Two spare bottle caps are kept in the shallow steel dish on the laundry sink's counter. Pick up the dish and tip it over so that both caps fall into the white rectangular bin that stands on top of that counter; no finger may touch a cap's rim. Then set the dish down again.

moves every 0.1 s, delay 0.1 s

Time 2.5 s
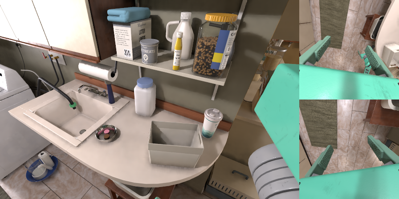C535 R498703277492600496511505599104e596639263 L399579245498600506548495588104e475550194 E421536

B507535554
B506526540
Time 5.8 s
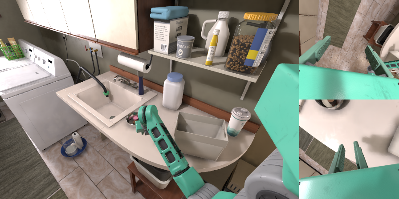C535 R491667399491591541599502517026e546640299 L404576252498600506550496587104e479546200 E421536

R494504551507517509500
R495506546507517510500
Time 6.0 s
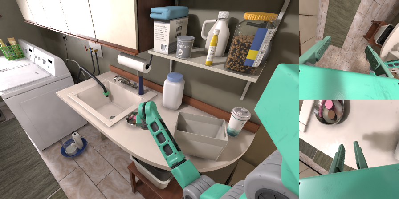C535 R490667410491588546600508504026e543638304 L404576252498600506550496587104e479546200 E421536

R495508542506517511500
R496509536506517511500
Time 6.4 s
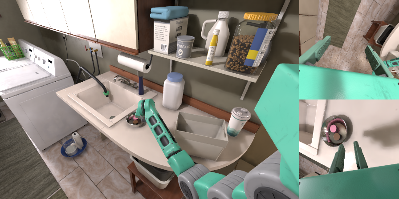C535 R488670426491583555596522482026e541634311 L404576252498600506550496587104e479546200 E421536

R496510516505512508500
R497506508504508506500
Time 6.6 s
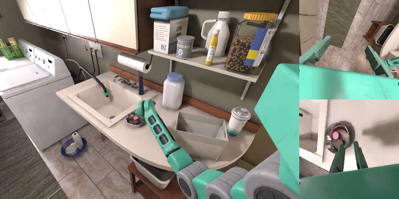C535 R488673431490581558592530474026e540634312 L404576252498600506550496587104e479546200 E421536

R497503503
hold
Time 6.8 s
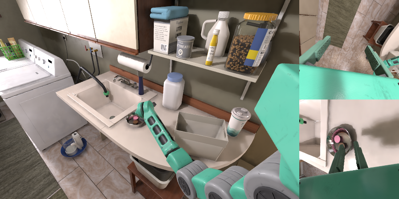C535 R487673432491579561589534470026e540634312 L404576252498600506550496587104e479546200 E421536

hold
hold
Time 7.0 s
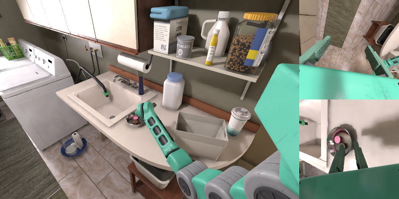C535 R487674432490579561589534470026e540634312 L404576252498600506550496587104e479546200 E421536

R500501499
hold
hold
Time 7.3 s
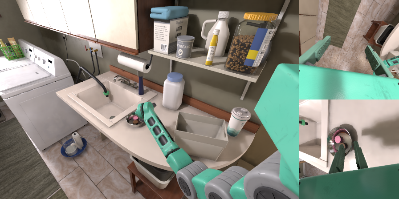C535 R487674432490579561589534470026e540634312 L404576252498600506550496587104e479546200 E421536

R499505502
R498511505
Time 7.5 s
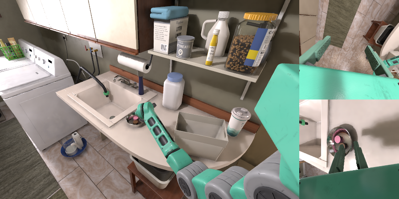C535 R487674432490579561589534470026e540634312 L404576252498600506550496587104e479546200 E421536

R497521509
R496528513
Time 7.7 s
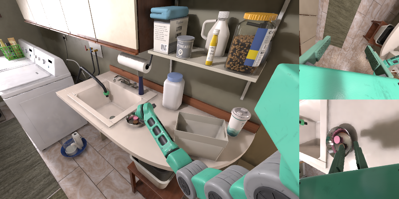C535 R486678434490579561589534470026e540633313 L404576252498600506550496587104e479546200 E421536

R497532517
R497529519
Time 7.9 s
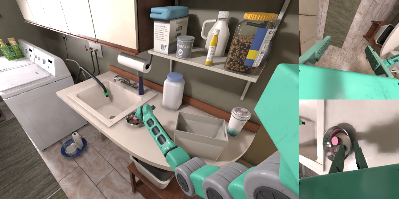C535 R486685437490579561589534470026e538632316 L404576252498600506550496587104e479546200 E421536

R498521515
R499514509
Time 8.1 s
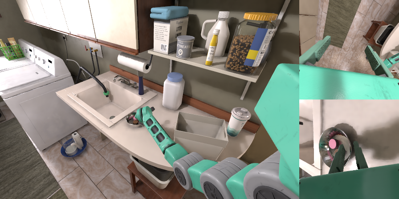C535 R485689440490579561589534470026e537629320 L404576252498600506550496587104e479546200 E421536

R500506504
R500502502
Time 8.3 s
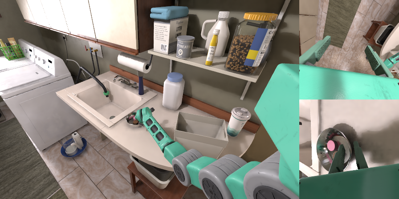C535 R485691441490579561589534470026e536628321 L404576252498600506550496587104e479546200 E421536

hold
R500500500500500500474
hold
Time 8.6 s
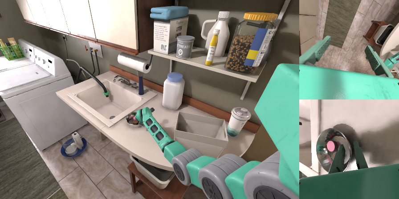C535 R485691441490579561589534470026e536628321 L404576252498600506550496587104e479546200 E421536

hold
hold
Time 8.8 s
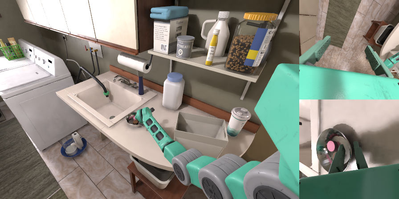C535 R485691442490579561589534470021e536628321 L404576252498600506550496587104e479546200 E421536

hold
hold
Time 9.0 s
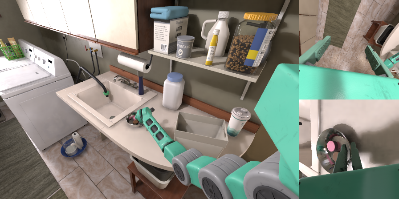C535 R485691442490579561589534470005e536628321 L404576252498600506550496587104e479546200 E421536

hold
hold
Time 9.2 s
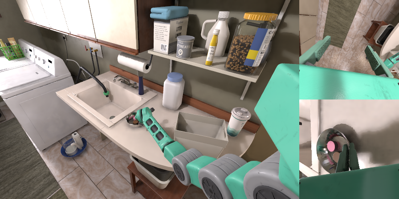C535 R485691442490579561589534470004e536628321 L404576252498600506550496587104e479546200 E421536

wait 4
R500500501
hold
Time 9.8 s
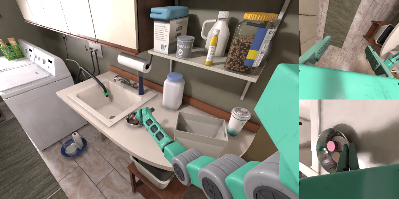C535 R485691442490579561589534470004e536628321 L404576252498600506550496587104e479546200 E421536

hold
hold
R501495500
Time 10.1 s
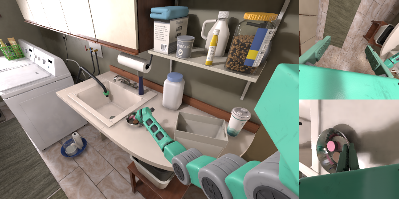C535 R485691442490579561589534470004e536628321 L404576252498600506550496587104e479546200 E421536

R501489500
R503477498
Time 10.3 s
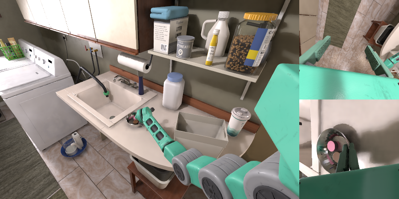C535 R485689442490579561589534470004e536628321 L404576252498600506550496587104e479546200 E421536

R505467495
R511457491
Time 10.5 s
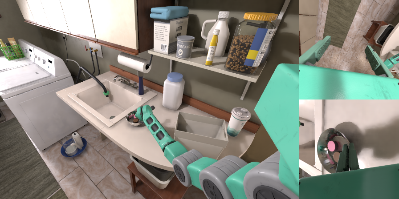C535 R486683441490579561589534470004e538629319 L404576252498600506550496587104e479546200 E421536

R516453487
R522452482500499500500
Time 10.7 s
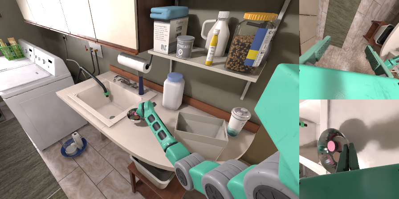C535 R489673438490579561589534470004e540631316 L404576252498600506550496587104e479546200 E421536

R525455478500498500500
R529458476499498499500
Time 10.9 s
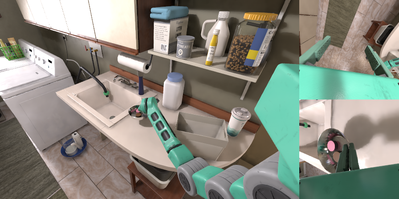C535 R494664434489578561590534472004e543634313 L404576252498600506550496587104e479546200 E421536

R531461474499498499500
R534463473499498498500
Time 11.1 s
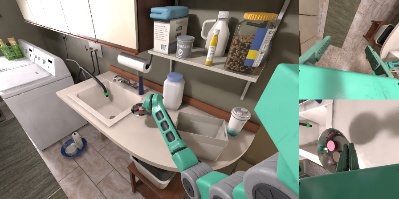C535 R500656429489579561590534473004e545636309 L404576252498600506549495587104e479546200 E421536

R536465471499498496500
R537468470498498495500
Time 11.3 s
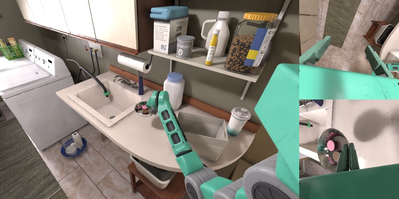C535 R508649424490579560591532474004e548637306 L404576252498600506549495587104e479546200 E421536

R537469469498498494500
R539472467497498494500
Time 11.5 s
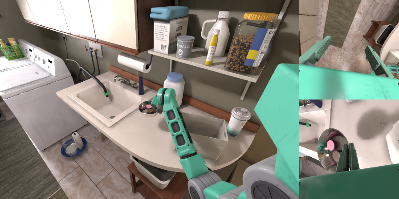C535 R515643418492580559593528475004e551638303 L404576252498600506550495587104e479546200 E421536

R540474467497498494500e510504487
R541476467498498494500e510504486
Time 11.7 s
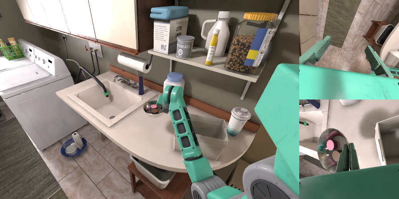C535 R523637411494581558594524476004e553639300 L404576252498600506550495587104e479546200 E421536

R542478466498498494500e510503485
R542481465498498493500e510502484
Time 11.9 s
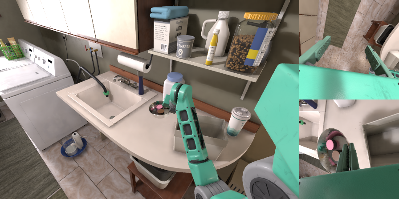C535 R535632408498582557595520475004e555639300 L402575260498600506552495585104e476546205 E421536

R542484466498498493500
R538488469498498494500
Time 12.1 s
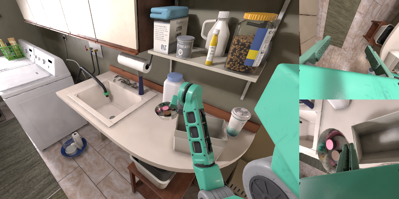C535 R540629398499582557597515479004e557640293 L404576252498600506550495587104e479546200 E421536

R533491473498499495500
R524495481498499496500
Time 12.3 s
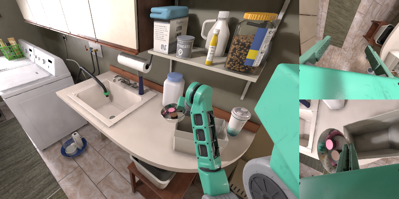C535 R547627392501583556597512480004e559640290 L404576252498600506549495587104e479546200 E421536

R515498488499500497500
R507499495499500498500
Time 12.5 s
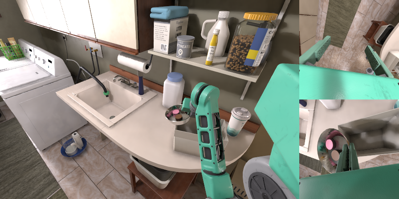C535 R551627390503583555598509481004e560640288 L404576252498600506549496587104e479546200 E421536

hold
hold
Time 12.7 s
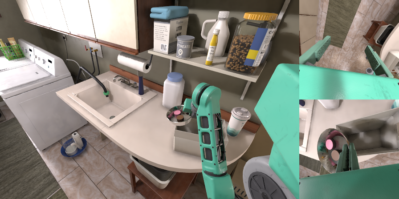C535 R551626389504584555598508480004e560640288 L404576252498600506549496587104e479546200 E421536

hold
hold
R504499501500499498500
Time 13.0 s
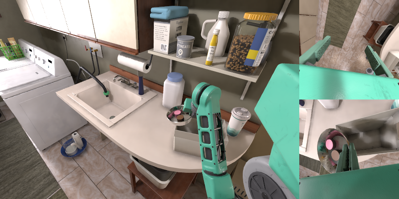C535 R551627389504584555598508480004e560640288 L404576252498600506550496587104e479546200 E421536

R509497501499499495500
R517494503498499490500
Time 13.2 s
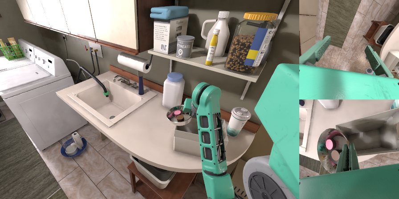C535 R552626389505584555598507481004e560639288 L404576252498600506550496587104e479546200 E421536

R522491505497498485500
R525490506496498482500
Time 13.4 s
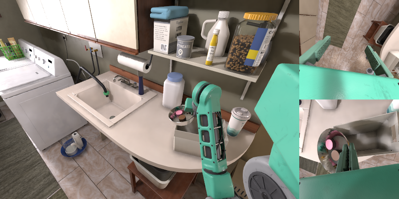C535 R556625390511584553598499482004e559638290 L404576252498600506550496587104e479546200 E421536

R526489506496498481500
R524489506497498480500
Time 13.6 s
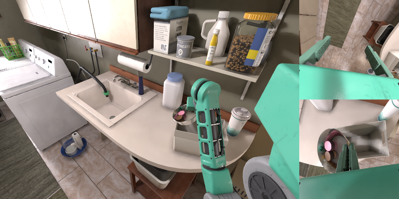C535 R561623392521583551598485484004e559636293 L404576252498600506550496587104e479546200 E421536

R522490505497498480500
R518490505497498481500
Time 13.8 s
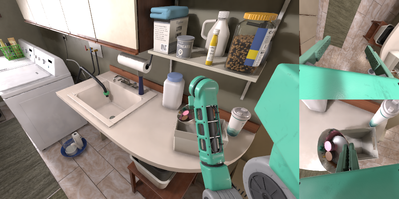C535 R566621393532580550595471486004e558635294 L404576252498600506550496587104e479546200 E421536

R516490505497498481500
R513491505497497480500
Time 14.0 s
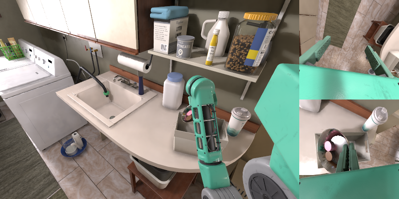C535 R569619394541577549590459488004e557634295 L404576252498600506550496587104e479546200 E421536

R510493504497498480500
R506494503498498481500
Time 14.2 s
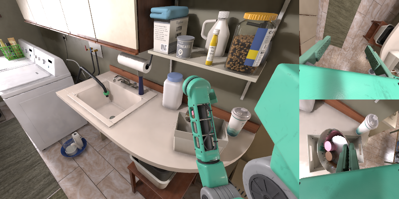C535 R572617395551571549584446490004e557634295 L404576252498600506550496587104e479546200 E421536

R503494503498498481500
R499495502497498480500
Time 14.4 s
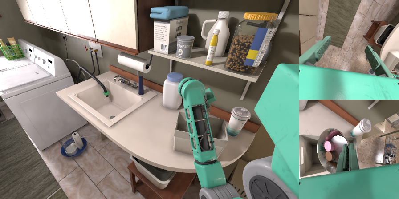C535 R573616396559564549576436492004e556635294 L404576252498600506550496587104e479546200 E421536

R496495502498499480500
R494496502498499481500
